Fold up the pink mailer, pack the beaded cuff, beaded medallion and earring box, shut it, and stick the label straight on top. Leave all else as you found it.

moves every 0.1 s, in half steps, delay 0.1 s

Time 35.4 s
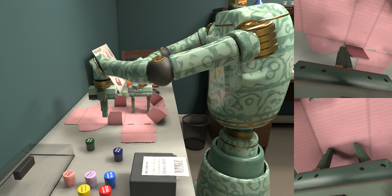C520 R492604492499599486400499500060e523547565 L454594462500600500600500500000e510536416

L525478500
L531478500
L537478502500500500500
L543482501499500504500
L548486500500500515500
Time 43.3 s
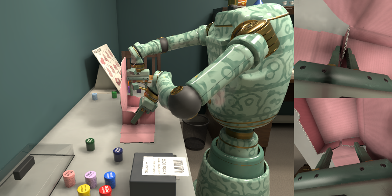C520 R489589512500600500400500501062e522533577 L483601462443582500501500600005e525552390

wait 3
L499502502
L499506502
R503500503501502498500 L499510502
R505480505501506498500
R506464524501524498500
R507464552500552500500
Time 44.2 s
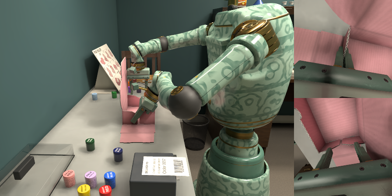C520 R489586513500600500400500505062e522532577 L483601462442582500501500600002e525553390

R509480573500576500500e533476563
R510494586500590500500
R508508587502594501500
R504522584506596502500
R503532582508596502500
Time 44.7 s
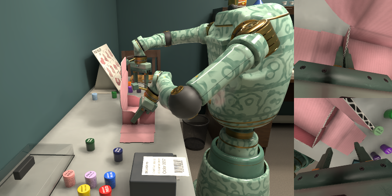C520 R492584533499600501430499572062e531525593 L483601462442582501501500600002e525552390

R502534579508594502500
R502530571506584502500
R501522556506566502500
R501514535504542501500
hold
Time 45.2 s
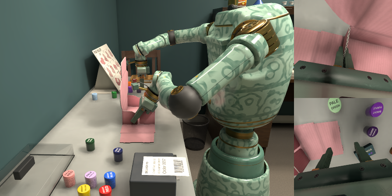C520 R492591551500600507497493600062e539524601 L483601462442582500501500600002e525552390

hold
R500500500500500500500
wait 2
R498500499500500500460
R498500499500500500460
R500500500500500500460
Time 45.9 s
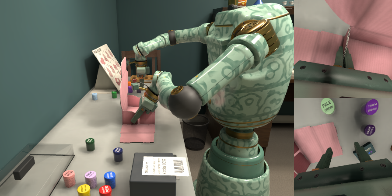C520 R492591552500600507501493600062e540524602 L483601462442582500501500600002e525552390

R500500500500500500468
hold
hold
hold
hold
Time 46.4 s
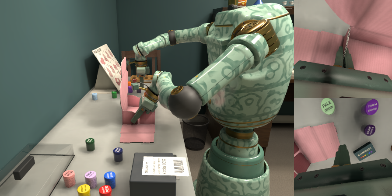C520 R492591552500600507502493600000e540524602 L483601462442582500501500600002e525552390

R499512502504500501500
R501530504510500501500
R503546505515500500500
R503556505515500500500
R503550505511500499500
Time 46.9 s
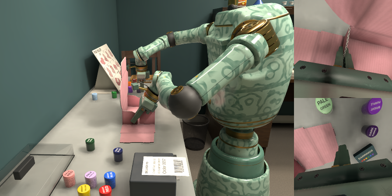C520 R492598553500599514502486599000e538526600 L483601462442582500501500600002e525552390

R501538502
R499520496
R499508487
R500502484487500501500
R501494482467500501500
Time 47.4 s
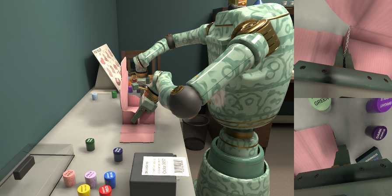C520 R493605553500598517502483598000e536530597 L483601462442582501501500600002e525552390

R499482487450500501500
R500470485440500500500
R499468479437500502500
R498468475439500502500
R498476470441500503500
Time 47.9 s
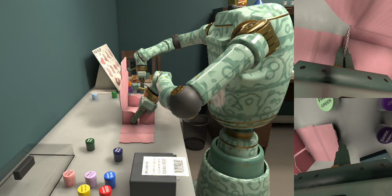C520 R493600550500596471502529596000e548531607 L483601462442582500501500600003e525552390

R497486466446500502500
R496500460454500502500
R496516453462502502500
R496508462475502502500
R499486467487500501500
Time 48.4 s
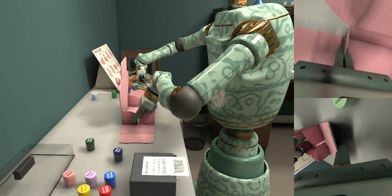C520 R492599541499577436501564577000e555537609 L483601462442582500501500600003e525552390

R500460463500500500500
R500438452506500500500
R500430440510498501500
R500436432510498501500
R499454444506500500500
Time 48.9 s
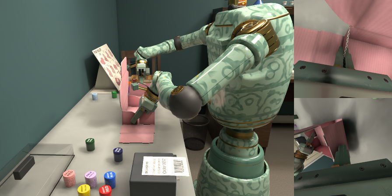C520 R492586530499579438501562579000e551534608 L483601462442582500501500600003e525552390

R500478471502500499500
hold
hold
R498500499500500500540
R498500499500500500540
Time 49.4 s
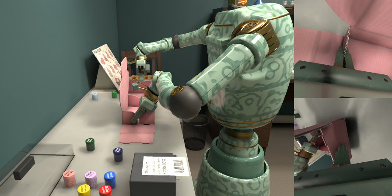C520 R492581524499580440501560580000e547532606 L483601462442582501501500600003e525552390

R500498500500500500539
R500498500
R499502496496500501500
R501510467481502501500
R501520440467504501500
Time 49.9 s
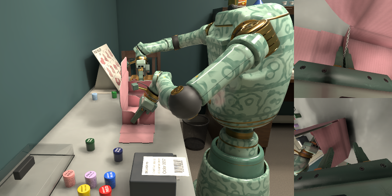C520 R492581523499578438501562578055e547532606 L483601462442582501501500600002e525552390

R502522438468502502500
R501520451481500501500
R501518465504500499500
R500518477523500498500
R500518485540500498500
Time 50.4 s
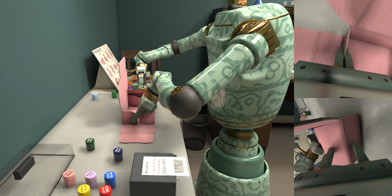C520 R492586510498569428502572569055e546540602 L483601462442582501501500600003e525552390

R500520492551500497500
R501522498557498497500
R501522504561498498500
R500520508561500498500
R501518511559500497500
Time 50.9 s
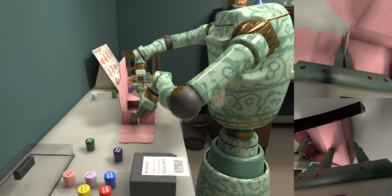C520 R493591510499594467503533594055e532531592 L482601462442581501501500600003e525552390

R500518515551500497500
R500522516539500500500
R492526514523500514500
R485526510511500530500
R485520508506500539500
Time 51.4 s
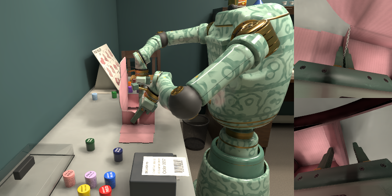C520 R492596513493600500503500600055e522525579 L482601462442581501501500600002e525552390

R486514505505500545500
R489510503502500546500
R491506502502500546500
R491502502503500544500e505518503
R493502502503500536500
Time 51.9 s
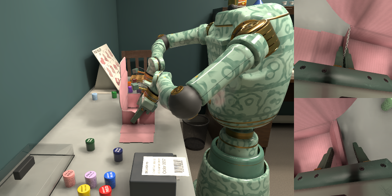C520 R489599513454589501503500600055e524529582 L482601462442581501501500600002e525552390

R496500501501500521500
hold
hold
hold
hold
R499500502502500501460
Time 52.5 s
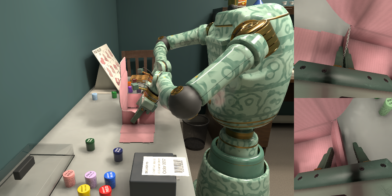C520 R488599513443582501503500600055e525532582 L482601462442582501501500600002e525552390

R499500502502500501460
R500500500500500500463
R500500500
hold
hold
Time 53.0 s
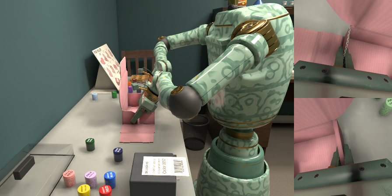C520 R488599513443582501502501600009e525532582 L483601462442582501501500600002e525552390

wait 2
R498506501502502501508 L502510499501498498508
R498512501
R496522501502500499500
R495532503502500499508
R496530501 L500506500
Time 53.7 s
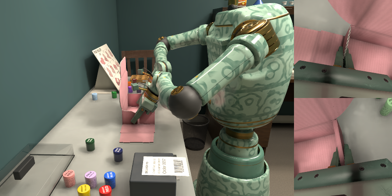C520 R488600513442582500502501600009e525533582 L483601462443582501501499600003e525553390

R495528503
L500506500500500500500
R495524503
hold
hold
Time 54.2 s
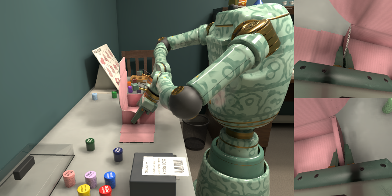C520 R488602513444583500501500600010e525533582 L483601462442582501501499600003e525553390

R496518501501500502490 L500506500500500500513
R498514501500500500500 L502502499
R498512501 L509484498
L523466500
L537444500
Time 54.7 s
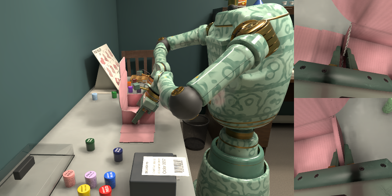C520 R488602513445583500501501600009e525533582 L485599462442582501501499600016e525553390

L541432492499500496500e487474494
L526436466499500481500e489452470
L505448435497500466500e502438447
L491466409495500455500
L483486392495498449500
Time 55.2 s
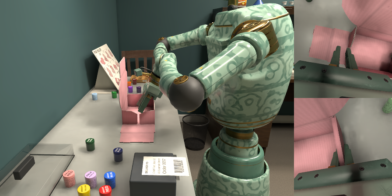C520 R488602513445583500501501600009e525534582 L491584453456590501502500600016e524544383

L485516384493498448500
L491536386493498450500
L497538404492498461500
L498528431493498473500
L499516465495498486500
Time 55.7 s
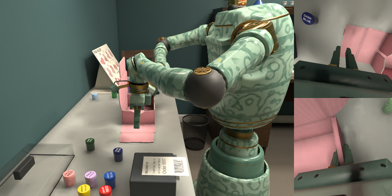C520 R488602513445583500501501600009e525533582 L489590425496600495502505600016e532535369

L499504487
hold
hold
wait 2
L498502501
L495502503
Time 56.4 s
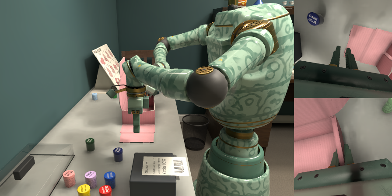C520 R488602513445583500501501600009e525533582 L489591422499600493501507600016e533535368

hold
hold
hold
L502520499494502498484
L504542499486502498500
L502554499484500500500
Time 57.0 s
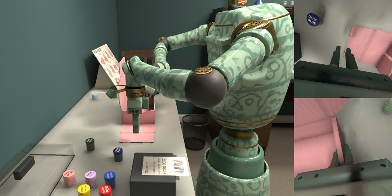C520 R488602513445583500501501600009e525533582 L489592422500600492502508600004e532536369

L502554499487500501500
L502544499492502500500
L501528502
L500514508500500500500
L500504516504500499500
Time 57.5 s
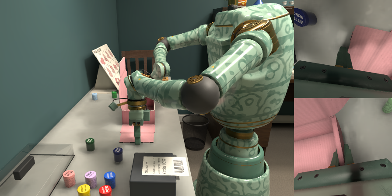C520 R488602513445583500501501600009e525533582 L490604422500598482503518598000e531541373

L501498519523500498500
L500488516544500499500
L500476515556500499500e557506451
L501470519561500498500
L502470525561500498500
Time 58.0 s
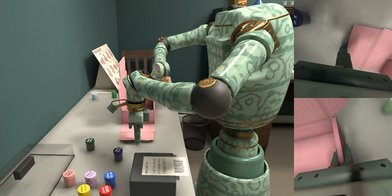C520 R488602513445584500501500600009e525533582 L490602424501600507502493600000e538542367

L502472532560500500500
R499512496 L502482538556500499500
L503496542552500497500
L502512548544500497500
L497516541533500501500
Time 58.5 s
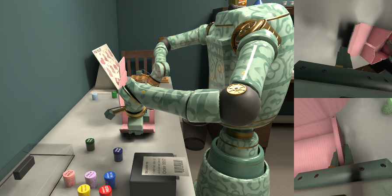C520 R488602514445584500501501600009e526533582 L490596430502584555502445584000e549544360

L501498535518500501500
L501474535
L502448546496500499500
L501432550490500499500
L501432558489500501500
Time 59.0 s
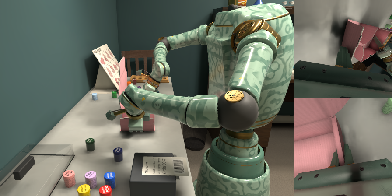C520 R488602514445584500501500600009e525533582 L490592440502576565502435576000e548546362

L499442564491500502500
L501466544
L500486516498500499500
hold
hold
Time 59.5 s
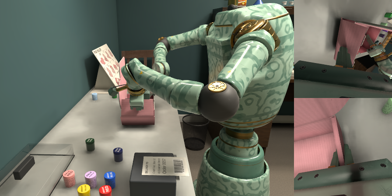C520 R488602513445584500501500600009e525533582 L490581451501580560502440580000e539543366

hold
hold
hold
L499502498
hold
L500500500
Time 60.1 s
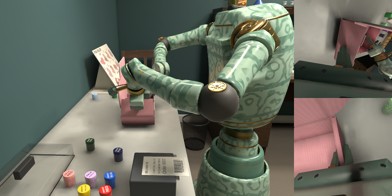C520 R488602513445584500501501600009e525533582 L490581451501580560502440580000e539543366

hold
hold
hold
L500500500500500500540
L500500500500500500540
L500502500500500500540
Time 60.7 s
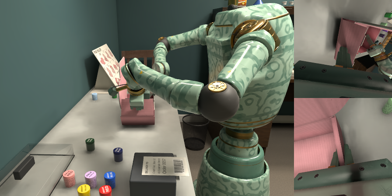C520 R488602513445584500501501600009e525533582 L490581451501580560502440580000e539543366

L498500499500500500526
L498500499
hold
L499506518511500499500
L499516549529500500500
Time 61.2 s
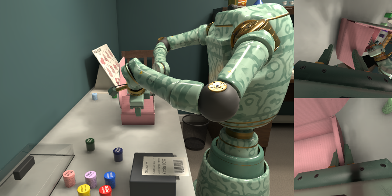C520 R488602513445584500501500600009e525533582 L490581451501580560502440580054e539543366

L499522564535500499500
L501520558527500499500
L501518542506500500500
L502518525485500500500
L500518515467500499500
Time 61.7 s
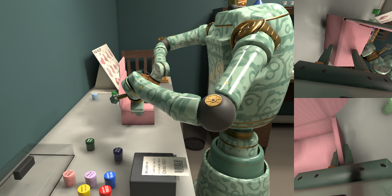C520 R488602513445584500501500600009e525533582 L490585464502566575502425566054e540552371

L500518508454500500500
L499520502448500503500
L499520498442500501500
L500520494440500500500
L499518489440500500500
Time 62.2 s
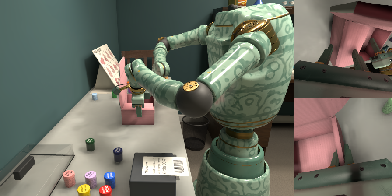C520 R488602513445584500501500600009e525533582 L491590466501590543502457590054e527545380

L497518487446500502500
L498518485456500501500
L493520486471500509500
L489524489486500521500
L485524494497500534500
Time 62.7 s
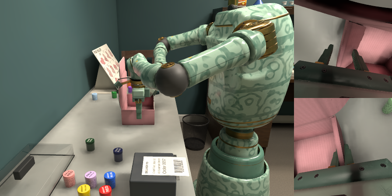C520 R488602513445584500501500600009e525533582 L490594463498600502502498600054e516537394

L486520496501500542500
L488512499500500546500
L490506499500502548500
L492504500500502546500
L494502498502500540500
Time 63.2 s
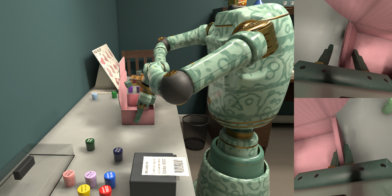C520 R488602513445584500501500600009e525533582 L487598462462592500502501600054e519543391

L496502499500500529500
hold
L498500499
L498500499500500500500
hold
hold
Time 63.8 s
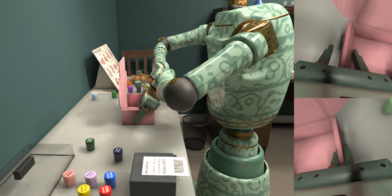C520 R488602513445584500501500600009e525533582 L486598462443582501502500600054e522547390

L500502500500500500460
L500502500500500500460
L499500498500500500460
L496500493498500499475
hold
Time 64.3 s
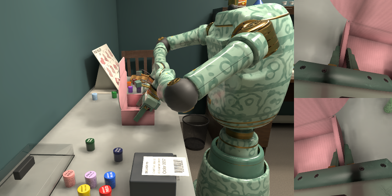C520 R488602512445584500501501600009e525533582 L486598462443582502502499600013e522547390

hold
hold
hold
R499512502501500504508 L501510502500500500508
L501516502
L500526500
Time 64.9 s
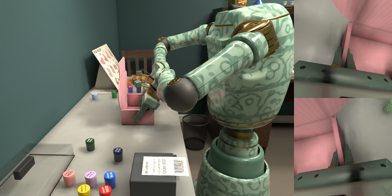C520 R488602513445584500501501600009e525533582 L486598462443582501502500600009e522547389

L500530500501500498508
L501532498
L501526498
hold
hold
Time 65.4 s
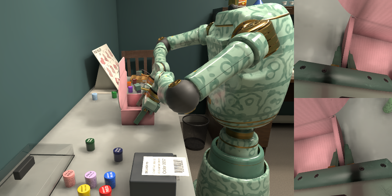C520 R488602513445584500501501600010e525533582 L486601462445583501502500600010e523548389

L496520499
hold
R499512502501500504521 L496520499499500504520
hold
hold
